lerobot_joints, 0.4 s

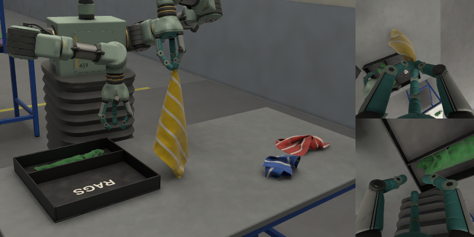R joints 102 18 -102 115 -111 93 24, 404 -30 140, -1 0 -100, -74 -67 0, 38, tips 0 -27 147, 23 13 146, -23 13 146. L joints 116 27 -88 95 -122 114 54, 549 106 366, 36 -3 -93, 86 40 32, 0, tips 0 7 146, 6 -6 147, -6 -4 147. Torso joints 394. Base. Camera 1667 -516 655, -81 47 -34, 49 87 4
{"right_j1.pos": 101.6, "right_j2.pos": 18.5, "right_j3.pos": -102.1, "right_j4.pos": 114.6, "right_j5.pos": -111.0, "right_j6.pos": 92.9, "right_j7.pos": 24.3, "right_grip.pos": 27, "right_thumb_x.pos": 0.0, "right_thumb_y.pos": -27.3, "right_thumb_z.pos": 147.0, "right_index_x.pos": 23.2, "right_index_y.pos": 13.1, "right_index_z.pos": 146.2, "right_middle_x.pos": -23.4, "right_middle_y.pos": 13.3, "right_middle_z.pos": 146.2, "left_j1.pos": 116.4, "left_j2.pos": 27.3, "left_j3.pos": -87.6, "left_j4.pos": 94.9, "left_j5.pos": -122.1, "left_j6.pos": 113.6, "left_j7.pos": 53.8, "left_grip.pos": 0, "left_thumb_x.pos": 0.0, "left_thumb_y.pos": 7.0, "left_thumb_z.pos": 146.2, "left_index_x.pos": 6.1, "left_index_y.pos": -6.0, "left_index_z.pos": 146.6, "left_middle_x.pos": -5.9, "left_middle_y.pos": -4.2, "left_middle_z.pos": 146.9, "t1.pos": 393.6, "forward.pos": 0.0, "left.pos": 0.0, "turn_left.pos": 0.0}

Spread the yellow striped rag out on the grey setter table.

{"right_j1.pos": 101.6, "right_j2.pos": 18.5, "right_j3.pos": -102.1, "right_j4.pos": 114.6, "right_j5.pos": -111.0, "right_j6.pos": 92.9, "right_j7.pos": 24.3, "right_grip.pos": 27, "right_thumb_x.pos": 0.0, "right_thumb_y.pos": -28.0, "right_thumb_z.pos": 146.6, "right_index_x.pos": 23.5, "right_index_y.pos": 13.0, "right_index_z.pos": 146.4, "right_middle_x.pos": -23.7, "right_middle_y.pos": 13.2, "right_middle_z.pos": 146.4, "left_j1.pos": 111.6, "left_j2.pos": 36.4, "left_j3.pos": -86.8, "left_j4.pos": 106.4, "left_j5.pos": -121.4, "left_j6.pos": 111.6, "left_j7.pos": 56.0, "left_grip.pos": 23, "left_thumb_x.pos": 0.0, "left_thumb_y.pos": -18.3, "left_thumb_z.pos": 129.5, "left_index_x.pos": -23.9, "left_index_y.pos": 13.6, "left_index_z.pos": 119.9, "left_middle_x.pos": 23.9, "left_middle_y.pos": 14.0, "left_middle_z.pos": 119.5, "t1.pos": 393.6, "forward.pos": 0.0, "left.pos": 0.0, "turn_left.pos": 0.0}
